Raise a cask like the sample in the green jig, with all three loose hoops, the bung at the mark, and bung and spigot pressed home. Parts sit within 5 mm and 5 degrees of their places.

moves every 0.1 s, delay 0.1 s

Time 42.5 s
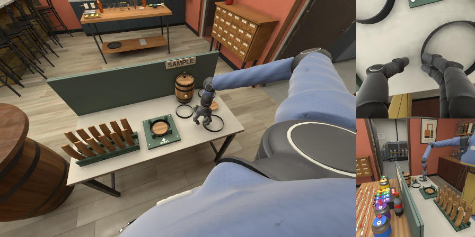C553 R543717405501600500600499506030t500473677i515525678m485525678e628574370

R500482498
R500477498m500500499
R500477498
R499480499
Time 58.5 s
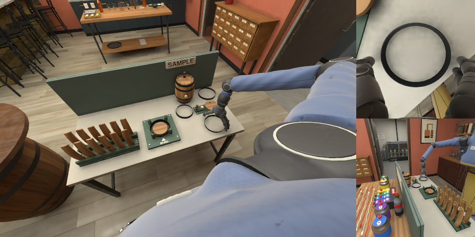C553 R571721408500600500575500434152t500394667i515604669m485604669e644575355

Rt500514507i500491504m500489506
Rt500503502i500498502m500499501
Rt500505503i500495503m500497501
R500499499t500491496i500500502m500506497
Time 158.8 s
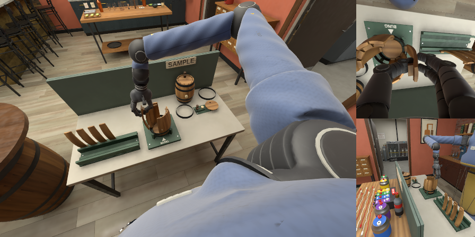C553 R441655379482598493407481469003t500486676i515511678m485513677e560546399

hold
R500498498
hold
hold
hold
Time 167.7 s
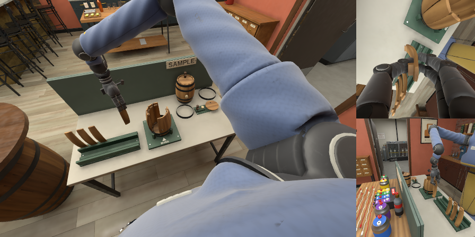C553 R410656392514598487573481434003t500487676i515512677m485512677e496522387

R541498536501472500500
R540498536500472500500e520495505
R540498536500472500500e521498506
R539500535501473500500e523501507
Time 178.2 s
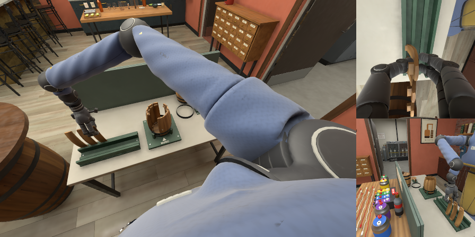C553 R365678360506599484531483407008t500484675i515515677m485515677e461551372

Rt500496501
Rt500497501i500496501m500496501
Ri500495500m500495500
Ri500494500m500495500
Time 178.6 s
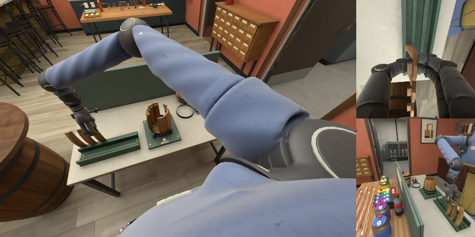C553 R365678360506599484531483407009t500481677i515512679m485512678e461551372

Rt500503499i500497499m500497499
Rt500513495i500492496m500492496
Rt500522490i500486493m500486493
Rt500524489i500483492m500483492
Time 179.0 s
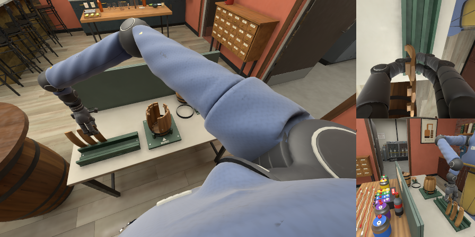C553 R365678360506599484531483407004t500482676i515509678m485509678e461551372

Ri500483492
Rm500483492
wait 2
R500489499
R500477499
R500464499
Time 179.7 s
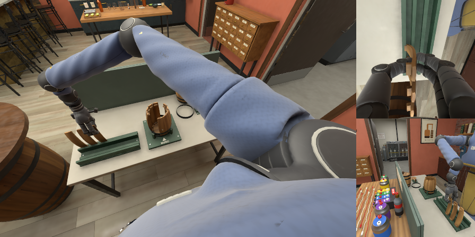C553 R365676360506599484531483407003t500483676i515509678m485509677e462548372

R504457499499500500500e506474502
R515457502e516471508
R529465503
R541478504499505499500
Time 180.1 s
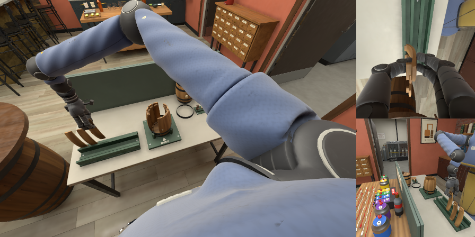C553 R369659360505599484532483407003t500483676i515509678m485509677e471537377

R548488505498511499500
R551496505498517500500
R552499505499522500500
R552500504499524499500e559511524
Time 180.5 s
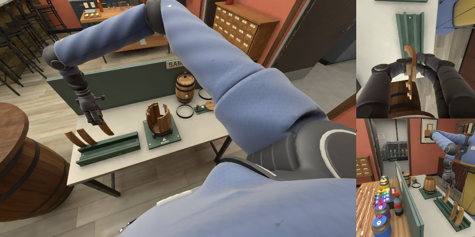C553 R389655363502598482514482403003t500483676i515509678m485509677e495538389

R551499504499524499500
R549498504500524499500
R550499504500524499500
R550499504499523500500e560510510
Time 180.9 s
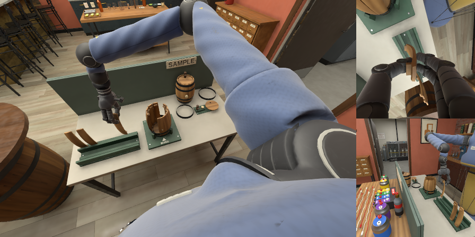C553 R410655365495598482478482404003t500483676i515509678m485509677e520542397

R551499505499523500500e564507508
R549499505499523499500
R546499504500522499500
R537499502500518499500
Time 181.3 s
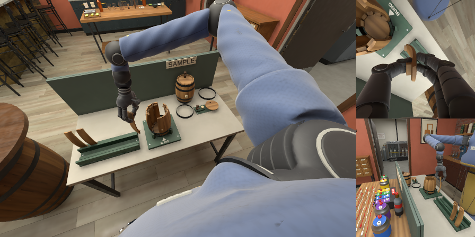C553 R431655368489598484447481417003t500483676i515509678m485509677e546544399

R526499501500513500500
R512499500
R504499499499501499500
hold
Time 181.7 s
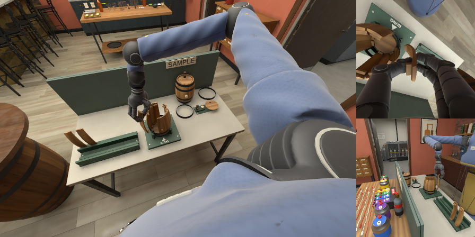C553 R440655369486598486435481426003t500483676i515509678m485509677e554546399

R499498499500500499500
hold
R500498498
hold
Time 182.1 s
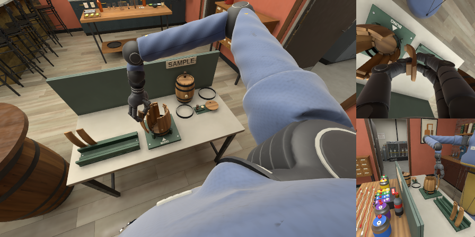C553 R440655369487598486435481427003t500483676i515509678m485509677e554546399

hold
hold
hold
hold
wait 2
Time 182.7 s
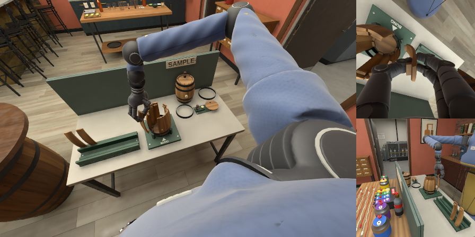C553 R440655369487598486435481426003t500483676i515509678m485509677e554546399

R506500505
R513502513500500501500e519501498
R519506517500501501500e526502498
R519511518
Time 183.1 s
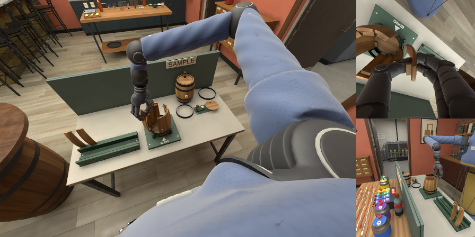C553 R445657374487598486435480427003t500483676i515509678m485509677e560546399

R512520512
R504527505
R499527501
R498523500
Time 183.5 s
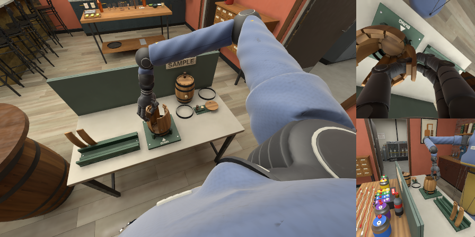C553 R448668378487598486434480427003t500483676i515509678m485509677e562553398

R499518499
R500515499
R501513499e499507501
R500512499
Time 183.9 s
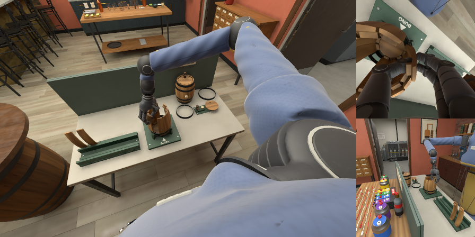C553 R448675378487598486434481427003t500483676i515509678m485509677e561557399

R499507499
R499501499
hold
hold
Rt500511495i500491496m500491496
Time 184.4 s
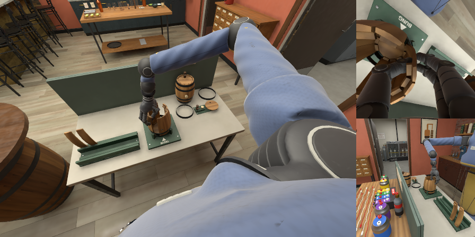C553 R448677378487598486434481427004t500483676i515509678m485509678e561557399

Rt500501500i500499500m500499500
Rt500498500i500501500m500501500
Rt500497500i500503500m500503500
Rt500497500i500503500m500503500
hold
Ri500504500m500504500
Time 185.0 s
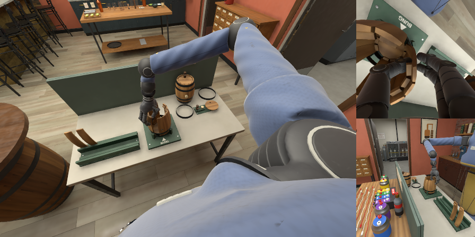C553 R448677378487598486434481427011t500479676i515512678m485513678e561557399

Rt500501500i500505500m500505500
R500497499t500494500i500511500m500511500
R502494501t500493500i500512500m500512500
R503490502t500493500
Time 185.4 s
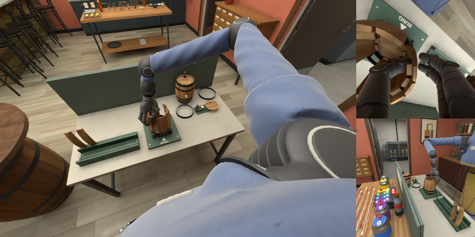C553 R449676379487598486434481427024t500475676i515521678m485522678e562557399

R504487503
R504480503
R504471503
R497464502500499500500e502480499
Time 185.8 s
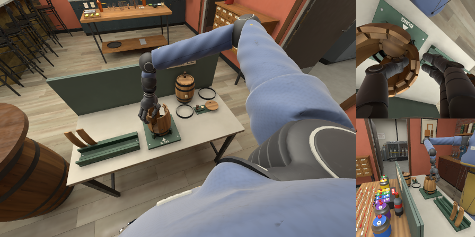C553 R450668380486598486434481427032t500472676i515526678m485527678e565553398

R486461499500496500500e488477500
R470465495501493499500e471479503
R456476490501489499500e454486504
R446484487501486499500e442489503
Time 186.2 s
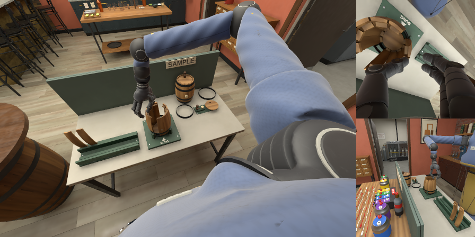C553 R439655379488598486442481421032t500472676i515527678m485527678e553544399

R444489487501484499500e437489500
R445493487502483499500
R444495487502482500500
R445496486501482500500
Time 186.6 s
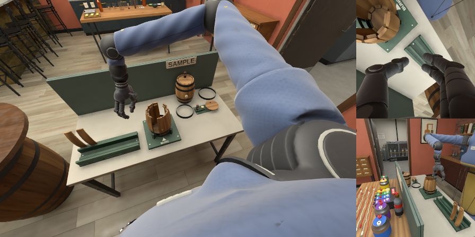C553 R416652374493599485463483408032t500472676i515527678m485527678e526540398

R446498486501483500500
R444499486501482500500e435496484
R444501486501482500500e437495481
R444502487501483501500e437495477
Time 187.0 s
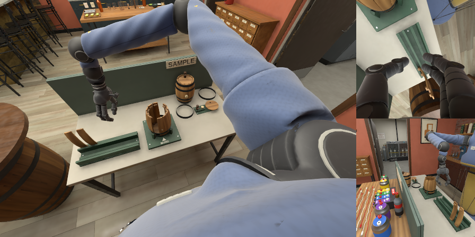C553 R393652369498599484489484402032t500472676i515527678m485527678e499538391

R445504487500483501500
R445504487500483500500
R446507487500483500500
R445508486500484501500
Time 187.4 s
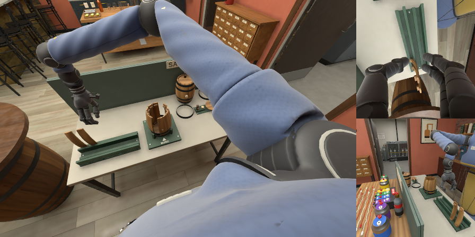C553 R370655364503598483514482403032t500472676i515527678m485527678e472538378

R447509487501486501500
R453508488501489501500
R464507491501492501500
R478504494500496501500
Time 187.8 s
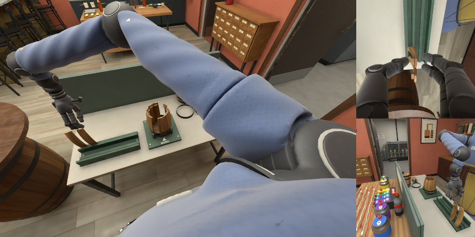C552 R351658360506598483531482406032t500472676i515527678m485527678e451541362

hold
R500499500501500501500
R502499500
hold
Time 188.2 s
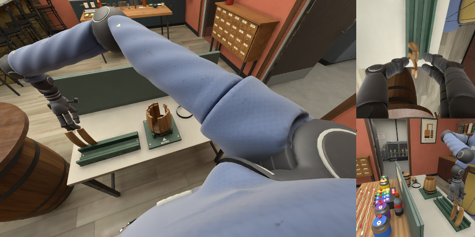C553 R348659359505598483532483407032t500472676i515527678m485527678e449542360

R500499498500500500500
R500499498
hold
hold
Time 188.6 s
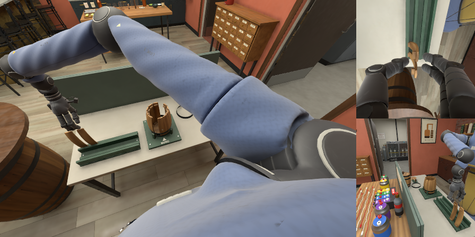C553 R348659359505598483532483407032t500472676i515527678m485527678e449542360

hold
R501499499
R502499500
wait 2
R501499498
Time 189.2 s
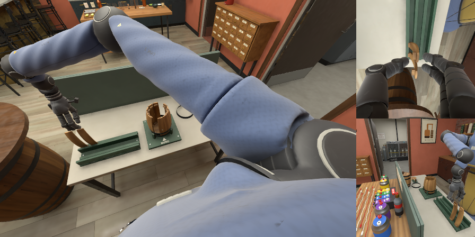C553 R348659360505598483532483407032t500472676i515527678m485527678e449542361

hold
R501501498
R501508497
R501518495501500499500
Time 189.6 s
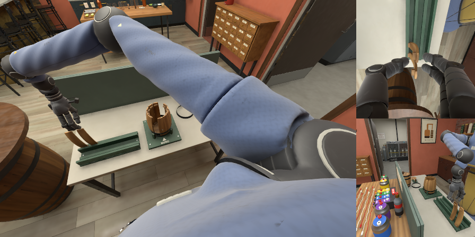C553 R349661359505598483532483407032t500472676i515527678m485527678e449543361

R502525493e492515494
R502527492
R503526492
R502524492t500503500i500496500m500496500
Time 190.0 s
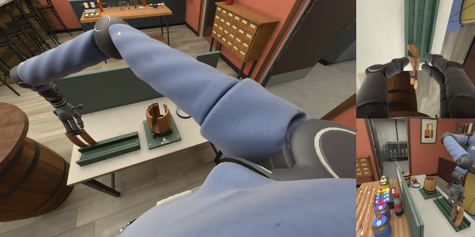C553 R350672357506599484532483407032t500472676i515527678m485527678e448549360

R503518493t500511500i500489500m500489500
R503513493t500505499i500496499m500496499
R502507495t500501500i500498500m500498500
Rt500502500i500499500m500499500
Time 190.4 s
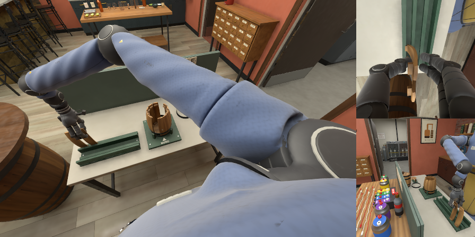C553 R350679354506599484532483407020t500478676i515520678m485521677e448553360

Rt500510497i500492498m500493498
Rt500502500i500497500m500498500
Rt500503501i500496501m500496501
Rt500500502i500498501
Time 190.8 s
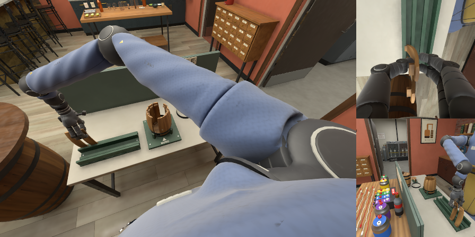C553 R350679355506599484532483407012t500482676i515517678m485517677e448553360

Rt500502501i500496500m500497501
Rt500504500i500494500m500495500
Rt500505500i500495500m500494500
Rt500499500i500499500m500494500
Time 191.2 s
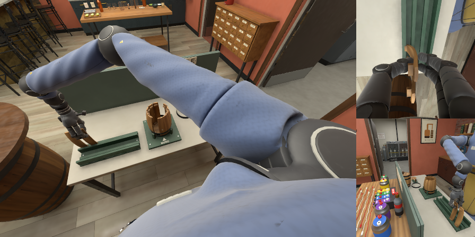C553 R350678355506599484532483407006t500485677i515513679m485514679e448553360

Rt500508496i500494497m500494497
Rt500517492i500487494m500488494
Rt500525487i500482491m500484491
Rt500523488i500483492
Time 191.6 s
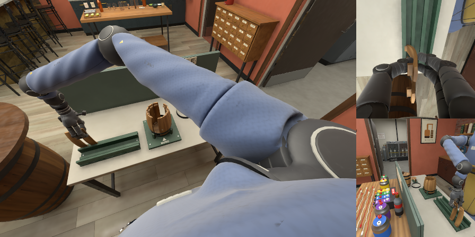C553 R350679355506599484532483407003t500486676i515512678m485512678e448553360

Rt500523489i500482492m500483492
Rt500522489
hold
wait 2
R500488499
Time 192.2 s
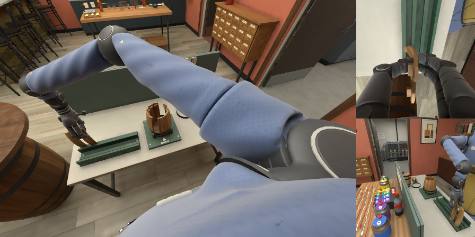C553 R350679355506599484532483407003t500486676i515511678m485512678e448553360

R500475499
R501461500499500500500
R505454501
R516457510
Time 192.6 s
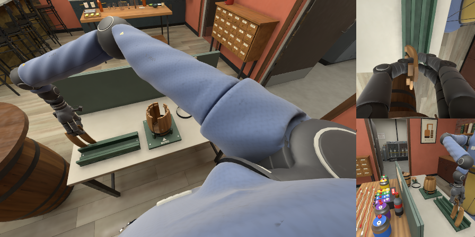C553 R351665355506598484532483407003t500486676i515511678m485512678e451544362

R529467520499498499500
R539481528498490499500e527480519
R544490532499482500500
R546497532499475500500
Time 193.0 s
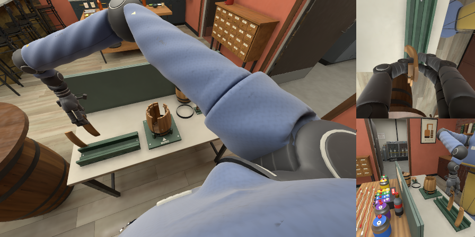C553 R365655366508598484544482412003t500486676i515511678m485512678e463534371

R545499530499471499500
R544499530500469499500
R545498531501468499500
R545498531500469500500e517478505
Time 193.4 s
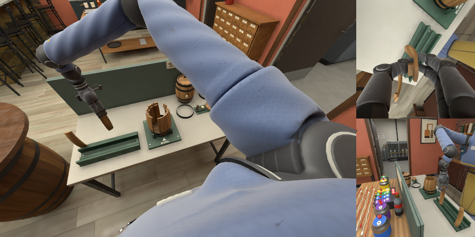C553 R385656380515598489578481440003t500486676i515511678m485512678e472525375

R545498532500469500500
R545498532500468500500
R545498532500468500500e525493512
R544498532501469500500e529497514
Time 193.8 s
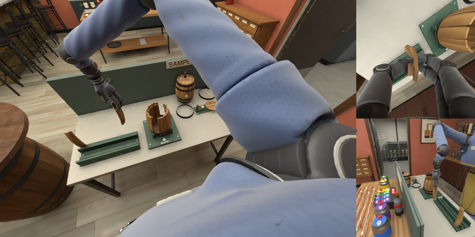C553 R404655394518598496597481482003t500486676i515511678m485512678e484516380

R544500531501469500500e533501516
R543498531500468500500e534498514
R544498531500468499500e539503516
R543498531501469500500e540503515
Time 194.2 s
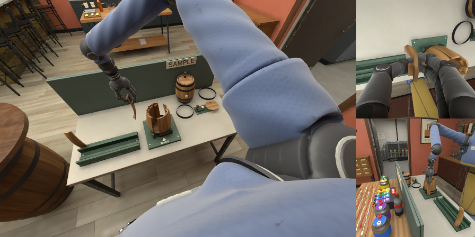C553 R422655409518598505594481527003t500486676i515511678m485512678e500515386

R543499531501469500500e545505515
R543498531500469500500e550511516
R544499529500469500500e553511514
R547498526500468500500e552501509
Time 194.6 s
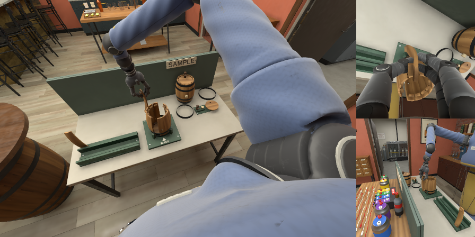C553 R441655422514598512573482566003t500486676i515511678m485512678e522517392

R549497520501468500500
R549497507501468500500
R546498495500469500500
R536498488500475500500e549502500
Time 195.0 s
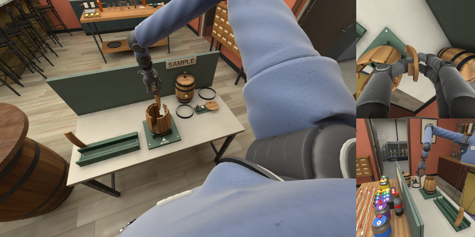C553 R461655427507598518535481592003t500486676i515511678m485512678e545512393

R525498486500483500500e541510501
R512499490500491500500e523512502
hold
hold
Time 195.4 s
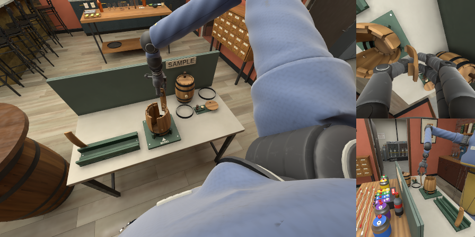C553 R467655424503598519520481596003t500486676i515511678m485512678e556515393

R499499498
hold
hold
hold
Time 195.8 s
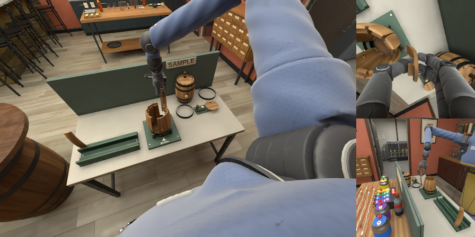C553 R468655424503598519520481596003t500486676i515511678m485512678e556515393

hold
hold
hold
hold
R499497498
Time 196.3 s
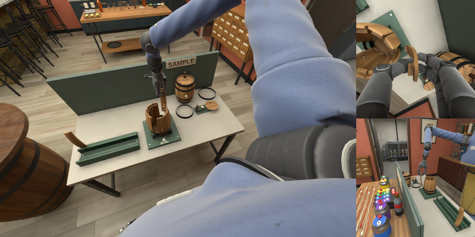C553 R468655424503598519520481596003t500486676i515511678m485512678e556515393

hold
hold
hold
R496500488e501512503
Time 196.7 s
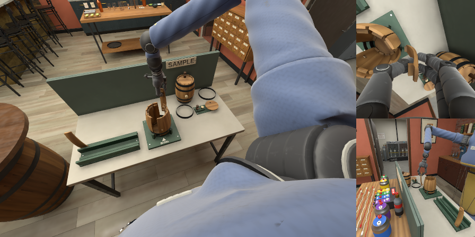C553 R467655424503598519520481596003t500486676i515511678m485512678e556514393

R494502478501499500500e502519505
R493507472502499500500e498518505
R493512472
R495520480
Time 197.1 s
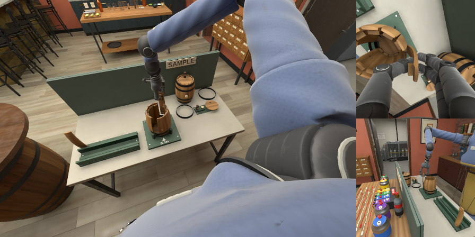C553 R465659414503598521519479596003t500486676i515511678m485512678e555520395

R497526490
R499528496
R500523498
R500518498
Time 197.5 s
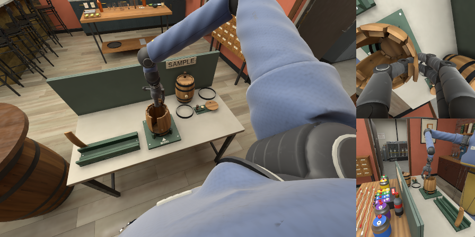C553 R464670412504598520519479596003t500486676i515511678m485512678e552527396

R500515497
R500513497
R499512498
R499507498
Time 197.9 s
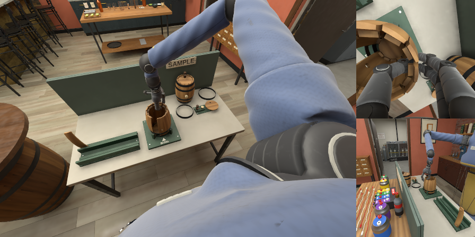C553 R464677412503598521519479596003t500486676i515511678m485512678e551532398

hold
R500501499t500521490i500481491
hold
Rt500516493i500486494m500487495
Rt500506498i500495498m500495498
Rt500499500i500501500m500501500
Rt500498500i500502500m500502500
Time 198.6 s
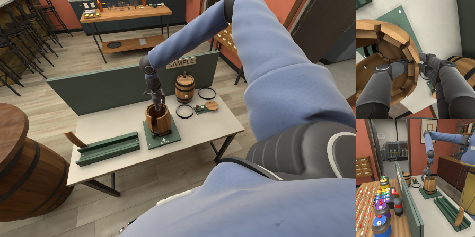C553 R464677412503598521519479596004t500486676i515512678m485513678e550532398

Rt500496500i500503500m500503500
hold
hold
Ri500502500m500502500
